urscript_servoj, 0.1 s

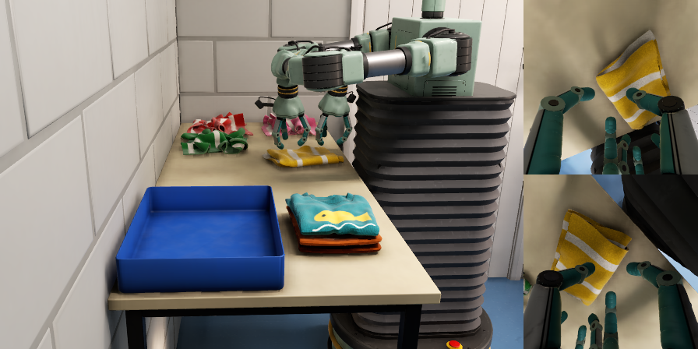R joints 81 7 -93 128 -146 132 149, 309 -21 89, 9 -19 -98, -23 95 -21, 53, tips 0 -34 147, 30 18 147, -30 17 147. L joints 86 23 -94 106 -117 89 -19, 437 9 90, -6 -20 -98, 23 -95 18, 53, tips 0 34 147, 30 -17 147, -30 -17 147. Torso joints 328. Base. Camera 600 1597 506, -5 -95 -31, -100 5 1
servoj([1.4189, 0.1144, -1.6172, 2.2273, -2.5505, 2.3058, 2.6066]) # right
rq_move(160) # right
set_thumb([0.000, -0.034, 0.147]) # right
set_index([0.030, 0.018, 0.147]) # right
set_middle([-0.030, 0.017, 0.147]) # right
servoj([1.5010, 0.3931, -1.6364, 1.8578, -2.0382, 1.5539, -0.3401]) # left
rq_move(160) # left
set_thumb([0.000, 0.034, 0.147]) # left
set_index([0.030, -0.017, 0.147]) # left
set_middle([-0.030, -0.017, 0.147]) # left
set_torso([0.328])
set_base([0.000, 0.000, 0.0000])

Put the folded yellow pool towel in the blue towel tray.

servoj([1.4098, 0.1175, -1.6276, 2.2262, -2.5606, 2.2980, 2.6076]) # right
servoj([1.4899, 0.3968, -1.6396, 1.8617, -2.0491, 1.5423, -0.3346]) # left
set_index([0.030, -0.018, 0.147]) # left
set_middle([-0.029, -0.016, 0.147]) # left
